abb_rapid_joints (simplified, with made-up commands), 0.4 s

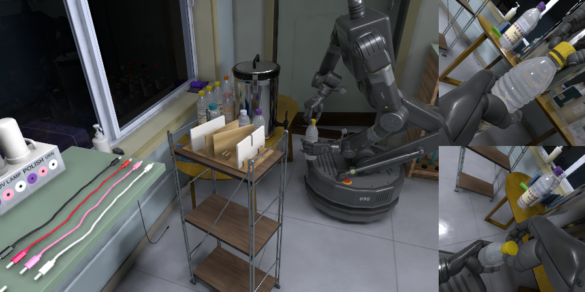R joints 33 13 -84 127 -15 -93 54, 263 73 549, 0 1 -100, 86 50 0, 23, tips 15 28 124, 23 65 125, 6 67 126, -10 43 56, -22 42 51. L joints -10 8 -34 67 26 56 63, 285 46 418, 64 -76 -5, -76 -64 -1, 27, tips 15 -22 124, 24 -74 128, 5 -54 117, -13 -55 118, -28 -91 108. Torso joints 97. Base. Camera 519 1562 1278, 14 -85 -51, -99 -12 -6
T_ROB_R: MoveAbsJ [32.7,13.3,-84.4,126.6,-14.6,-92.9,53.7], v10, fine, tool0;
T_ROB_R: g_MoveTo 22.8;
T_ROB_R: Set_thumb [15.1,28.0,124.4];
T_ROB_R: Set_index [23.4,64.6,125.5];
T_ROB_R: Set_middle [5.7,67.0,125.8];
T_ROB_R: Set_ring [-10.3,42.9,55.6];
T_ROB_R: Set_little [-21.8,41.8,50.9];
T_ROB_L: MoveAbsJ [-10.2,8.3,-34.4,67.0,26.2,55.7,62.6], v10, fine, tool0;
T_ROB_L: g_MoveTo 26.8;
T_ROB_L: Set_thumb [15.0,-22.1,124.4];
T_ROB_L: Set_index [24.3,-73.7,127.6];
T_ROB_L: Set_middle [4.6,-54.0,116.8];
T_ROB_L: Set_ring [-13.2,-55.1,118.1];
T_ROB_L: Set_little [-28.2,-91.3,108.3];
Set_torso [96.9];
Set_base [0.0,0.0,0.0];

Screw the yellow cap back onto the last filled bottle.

T_ROB_R: MoveAbsJ [32.7,13.3,-84.5,126.7,-14.7,-93.1,53.5], v10, fine, tool0;
T_ROB_R: g_MoveTo 7.9;
T_ROB_R: Set_thumb [16.1,42.0,120.4];
T_ROB_R: Set_index [23.4,59.5,123.5];
T_ROB_R: Set_middle [5.7,56.5,121.8];
T_ROB_R: Set_ring [-10.6,42.9,55.7];
T_ROB_R: Set_little [-21.0,41.0,51.7];
T_ROB_L: MoveAbsJ [-11.7,2.7,-30.9,65.2,28.6,59.1,58.8], v60, fine, tool0;
T_ROB_L: g_MoveTo 11.4;
T_ROB_L: Set_thumb [16.8,-30.3,123.6];
T_ROB_L: Set_index [24.0,-70.3,127.2];
T_ROB_L: Set_middle [4.1,-49.6,114.3];
T_ROB_L: Set_ring [-12.4,-50.7,116.3];
T_ROB_L: Set_little [-27.5,-92.2,108.3];
